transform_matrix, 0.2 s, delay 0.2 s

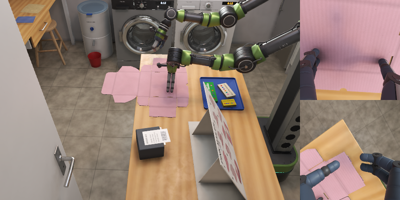R 808 -159 59, 20 -5 -98, -46 -89 -5, 40, tips 0 -29 129, 12 28 130, -12 28 130. L 726 104 16, 6 0 -100, -2 -100 0, 126, tips 0 75 145, 12 -75 146, -12 -76 146. Base. Camera 794 1317 1025, 3 -72 -69, -100 -4 0
right matrix: 0.866 -0.457 0.204 0.808 -0.457 -0.888 -0.050 -0.159 0.204 -0.050 -0.978 0.059; gripper: 0.040; thumb: 0.000 -0.029 0.129; index: 0.012 0.028 0.130; middle: -0.012 0.028 0.130
left matrix: 0.998 -0.022 0.058 0.726 -0.022 -1.000 0.001 0.104 0.058 -0.002 -0.998 0.016; gripper: 0.126; thumb: 0.000 0.075 0.145; index: 0.012 -0.075 0.146; middle: -0.012 -0.076 0.146
base: 0.000 0.000 0.000

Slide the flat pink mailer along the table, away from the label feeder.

right matrix: 0.865 -0.457 0.204 0.808 -0.458 -0.888 -0.049 -0.159 0.204 -0.051 -0.978 0.058; gripper: 0.039
left matrix: 0.999 -0.013 0.048 0.679 -0.013 -1.000 0.001 0.043 0.048 -0.001 -0.999 0.012; gripper: 0.119; index: 0.012 -0.074 0.147; middle: -0.012 -0.070 0.148
